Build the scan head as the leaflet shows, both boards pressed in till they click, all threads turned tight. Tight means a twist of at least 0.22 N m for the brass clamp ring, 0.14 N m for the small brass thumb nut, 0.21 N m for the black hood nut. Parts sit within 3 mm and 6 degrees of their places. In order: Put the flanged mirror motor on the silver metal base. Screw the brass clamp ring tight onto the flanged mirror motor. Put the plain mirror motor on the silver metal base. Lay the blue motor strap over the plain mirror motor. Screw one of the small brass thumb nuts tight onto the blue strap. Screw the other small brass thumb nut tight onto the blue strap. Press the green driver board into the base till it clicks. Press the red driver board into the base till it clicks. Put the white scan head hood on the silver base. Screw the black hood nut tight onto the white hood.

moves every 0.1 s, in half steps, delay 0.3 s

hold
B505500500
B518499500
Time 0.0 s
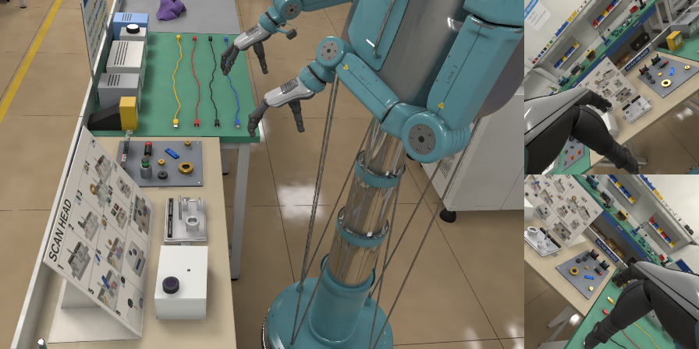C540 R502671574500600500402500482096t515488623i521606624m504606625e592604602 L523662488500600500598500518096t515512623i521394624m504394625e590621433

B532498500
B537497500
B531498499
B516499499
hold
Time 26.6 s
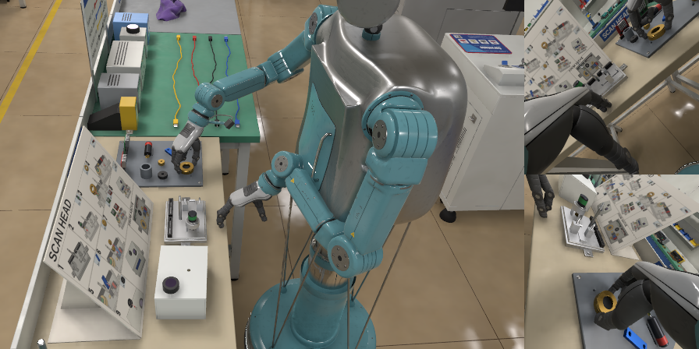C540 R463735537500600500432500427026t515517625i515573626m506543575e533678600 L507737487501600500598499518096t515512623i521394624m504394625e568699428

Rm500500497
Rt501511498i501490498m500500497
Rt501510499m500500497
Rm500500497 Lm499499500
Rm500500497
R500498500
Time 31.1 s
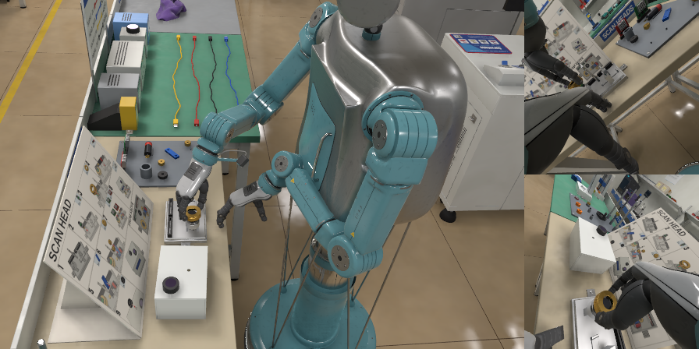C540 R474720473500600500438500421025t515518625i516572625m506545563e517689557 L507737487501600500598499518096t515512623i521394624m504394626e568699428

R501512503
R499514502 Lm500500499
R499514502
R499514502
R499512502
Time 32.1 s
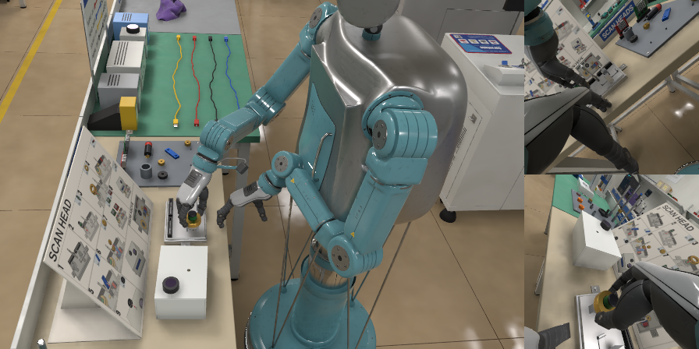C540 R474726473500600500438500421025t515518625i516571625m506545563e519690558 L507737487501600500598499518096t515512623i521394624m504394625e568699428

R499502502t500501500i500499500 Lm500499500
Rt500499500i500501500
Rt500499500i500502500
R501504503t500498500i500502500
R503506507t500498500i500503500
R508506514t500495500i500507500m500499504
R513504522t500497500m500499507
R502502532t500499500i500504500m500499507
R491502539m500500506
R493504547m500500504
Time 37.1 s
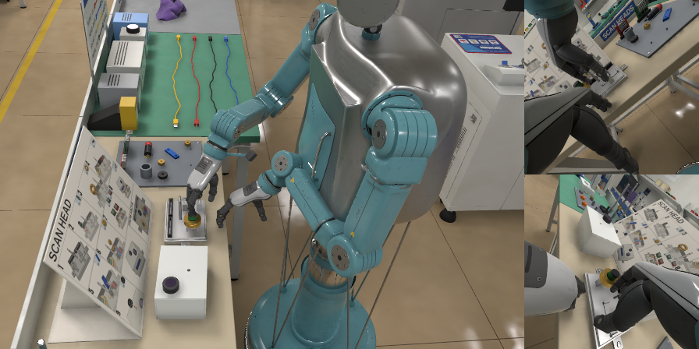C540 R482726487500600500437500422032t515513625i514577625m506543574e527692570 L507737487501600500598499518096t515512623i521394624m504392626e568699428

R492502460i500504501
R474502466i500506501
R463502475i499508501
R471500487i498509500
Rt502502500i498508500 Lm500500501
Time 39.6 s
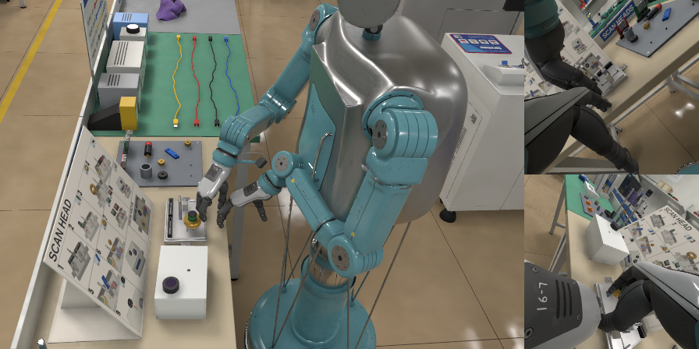C540 R486726479500600500438500421031t516513625i516575626m506543574e527693563 L507737487501600500598499518096t515512623i521394624m504393625e568699428

R450500509t501502500i497507500
R461502526i497501499
R476502535i498498499
R492502540i499495500 Lm501501500
R505502543i500493500
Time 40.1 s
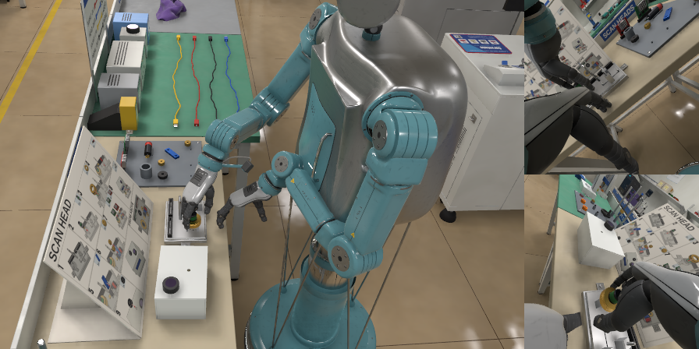C540 R476726477500600500438500421037t515513625i514588625m506543574e521691560 L507737487501600500598499518096t515512623i521394624m504394626e568699428

R520504540i501492500
R533504534i502490500
R546502516i503489501
R552502499
R550502476i503496501
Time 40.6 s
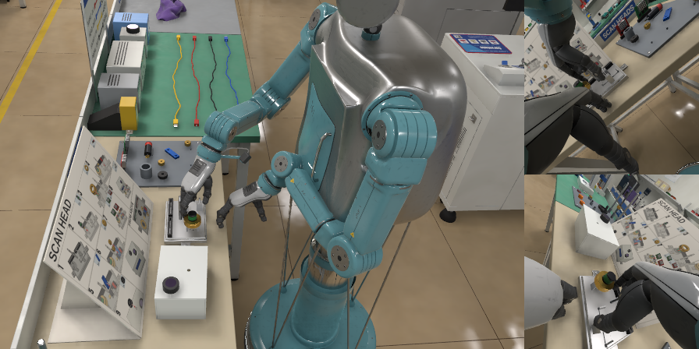C540 R478726486500600500437500422036t515513624i513585625m506543574e524691569 L507737487501600500598499518096t515512623i521394624m504394625e568699428

R533502461500494500500i502500500
R506502455500482500500i500503500
R482502456500468500500i499504500 Lm499500500
R462502470501460498500
R447500487501460498500
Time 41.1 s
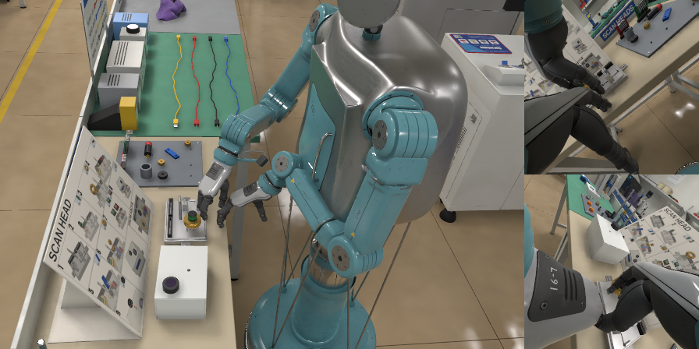C540 R487726480500600500442500418032t515513625i516578625m506543574e527693566 L507737487501600500598499518096t515512623i521394624m505394625e568699428

R443500505500460500500
R448500515497460501500
R471500501498460499500
R492500483500464500500i499495500
R503500480500478500500
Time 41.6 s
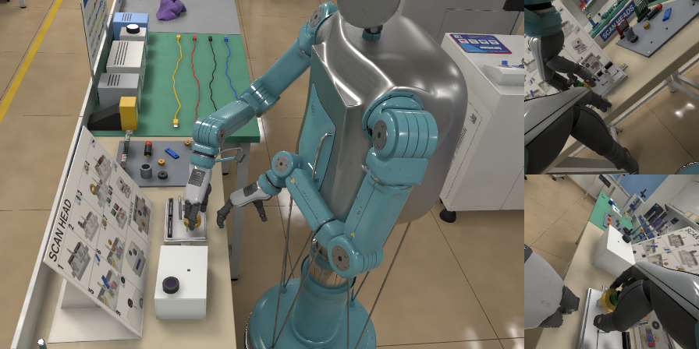C540 R475726476500600500475500403036t515513625i516585626m506543574e512685564 L507737487501600500598499518096t515512623i521394624m504394625e568699428

Ri500499500
R499502502500498500500 Lm500499500
hold
hold
Rt500502500i500497500
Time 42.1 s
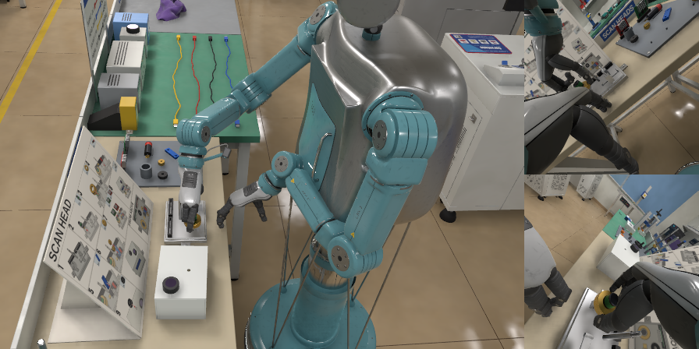C540 R475726474500600500493500400034t515513625i515580626m506543574e507682560 L507737487501600500598499518096t515512623i521394624m504394625e568699428

R499500502t500505500i500495500
Ri500495500
Rt500504500i500494500
Rt500504500i500494500
Rt500499500i500494500
Rt500505499i501494499
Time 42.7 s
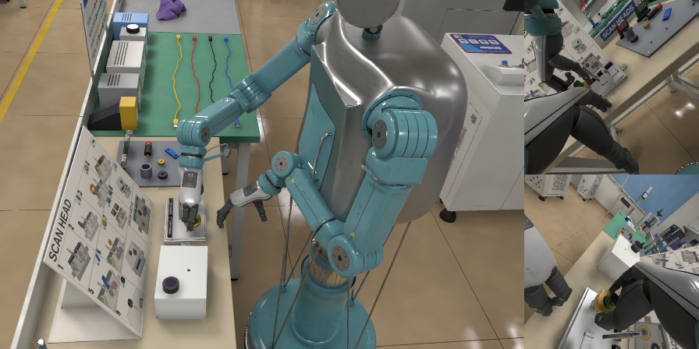C540 R475726474500600500493500400027t515517625i515575626m506543574e507682560 L507737487501600500598499518096t515512623i521394624m504394625e568699428

Rt501516497i502484496m500500497
Rt502526493i504475492
Rt502528493i503474492m500500497
Rt502528492i503473491m500500497
Rm500500497
Rm500500497
Rm500500497
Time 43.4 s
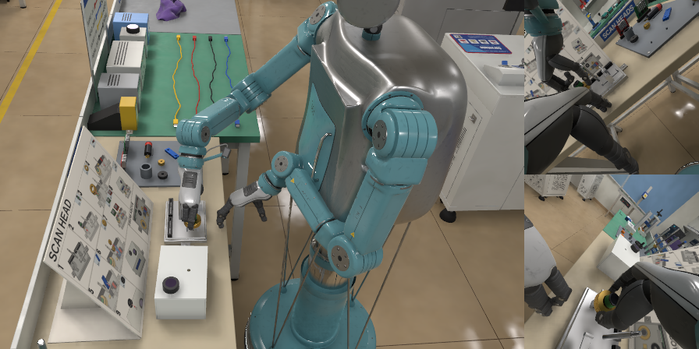C540 R475726473500600500493500400023t515519624i515572625m506543571e507682560 L507737487501600500598499518096t515512623i521394624m504394625e568699428

R498500503500504500500
R498500503500522500500m500500497
R499500502500542500500
R498500503500552500500
R498500503500554500500m500501498 Lm500501500
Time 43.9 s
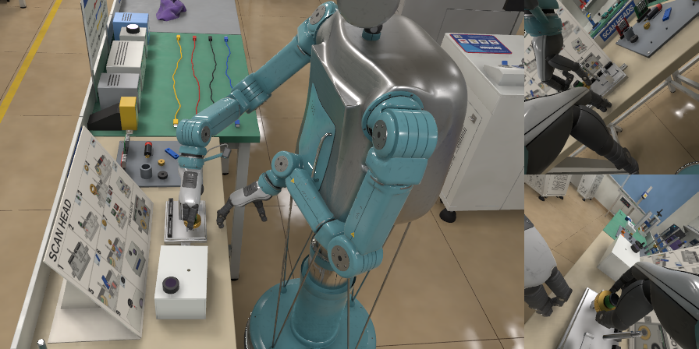C540 R475726474500600500490500400023t515520624i514572625m506543566e508683561 L507737487501600500598499518096t515512623i521394624m504393625e568699428

R496500502500554500500
R496500502499554502500
R498500503499556502500
R498500503500556500500t507528493m500501500
R497500505500556500500
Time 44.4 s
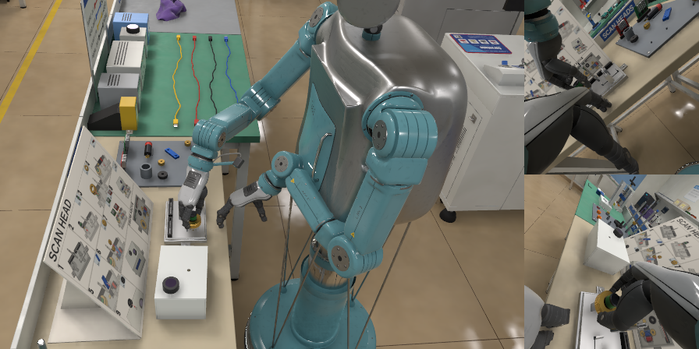C540 R475726473501600500448500415023t512519624i514572625m506544563e518689558 L507737487501600500598499518096t515512623i521394624m504393625e568699428

R497500505502554501500
R497500505502554501500 Lm500500501
R499502506502556501500t510528492
R498502508502556501500
R498502508500556500500e523502455
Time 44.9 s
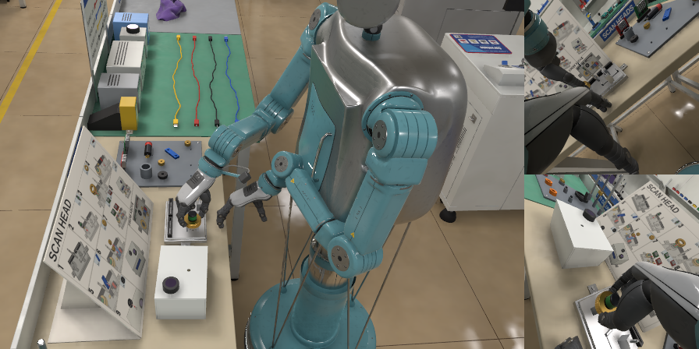C540 R475726473500600500415500448024t511520624i515572625m506545563e527694549 L507737487501600500598499518096t515512623i521394624m504394625e568699428

R500502507501556498500e504496463
R500502507503552499500e488490469
R500500507502534501500
R500500507502516501500
hold
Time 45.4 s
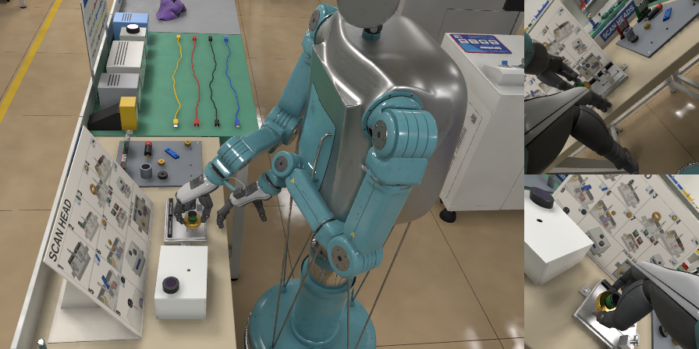C540 R474726473500600499400500493023t514520624i515572625m506545563e530694539 L507737487501600500598499518096t515512623i521394624m504394626e568699428

Lm500500499
R500500500500500500500
hold
Rt509527493
hold
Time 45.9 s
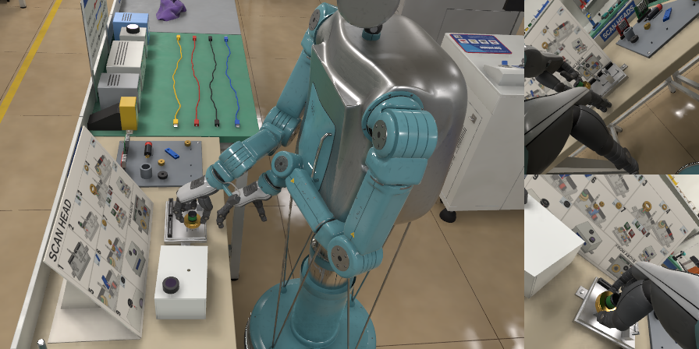C540 R474726473499600500400500503023t513520624i515572625m506545563e530694538 L507737487501600500598499518096t515512623i521394624m504394625e568699428

Rt507523494i503476493
Rt500509498i501490498
Rt495499500i500501500 Lm500500501
Rt495498500i500501500
Rt496498500i500502500
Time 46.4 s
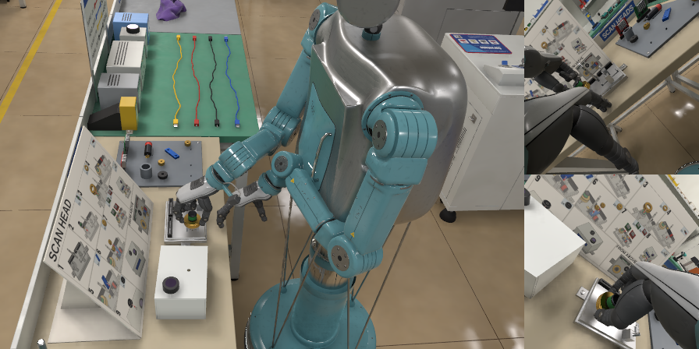C540 R474726472499600499400499502023t518521624i515572625m506545563e530694538 L507737487501600501598499518096t515512623i521394624m504394625e568699428

Rt498498500i500502500
Rt499495500i500504500m500500501
R501502503t500492500i500508500m500499505
Rt501494500i500506500m500500506
Rt501497500m500500506
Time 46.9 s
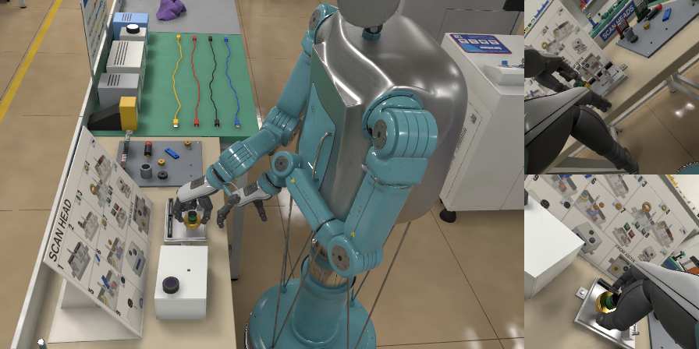C540 R474726473499600500400499503029t513516624i515576625m506545563e530693538 L507737487501600500598499518096t515512623i521394624m504394626e568699428

Rt501500500m500500506
Rm500499505 Lm499499499
hold
hold
R500492504m500500501 L497494493
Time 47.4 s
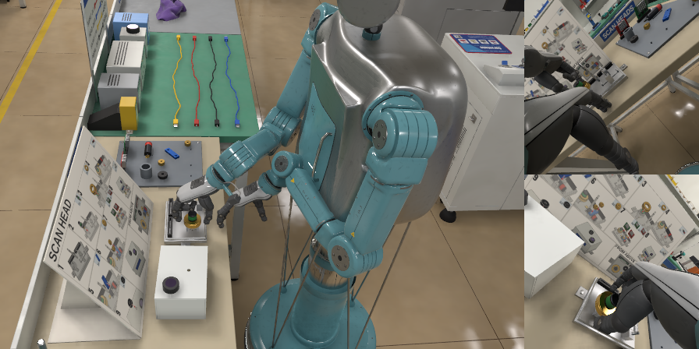C540 R474726473499600500400499503037t514511624i515582625m506544573e530694538 L507737487501600500598499518096t515512623i521394624m504394626e568699428

R500480507501502498500e482496506 L492484486m501500500
R499460509e462488512 L485468475
R494444513e448482515 L480458460
R484438530e455482524 L478448444
R474442550500498500500e467488536 L476444432499502502500
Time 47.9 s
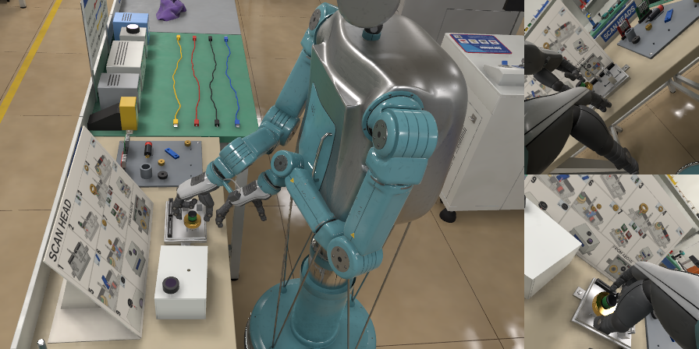C540 R475721474500600500400500504037t514511624i515582625m506544574e526692539 L506734484501600501598498518096t515512623i521394624m504393625e567698426

R464460571500496500500 L477442423499504502500
R455482590501496498500 L477442418499506502500
R451496596501496498500 L476442415
R450500598500494500500 L477442414499504502500
R451500599500494500500 L479446412499504502500e490468428
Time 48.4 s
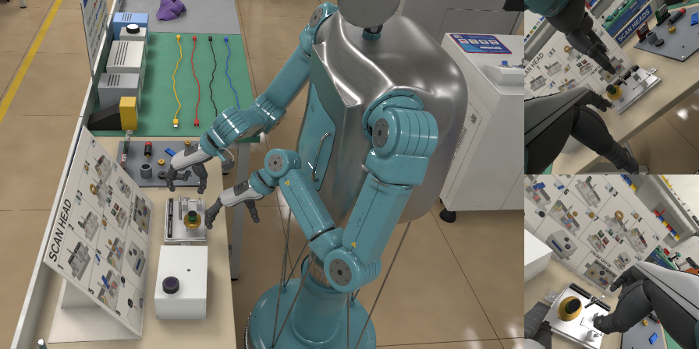C540 R467709489500600500400500502037t515511624i515582625m506544574e518690551 L500719466500600501599500515096t515512623i521394624m504393625e564695413

R452500597500496500500 L482452410497504501500
R451500596500496500500 L484458406
R451500596500496500500 L486464403
R452500597500496500500 L489470399500500500500
R451500596500494500500 L490474398
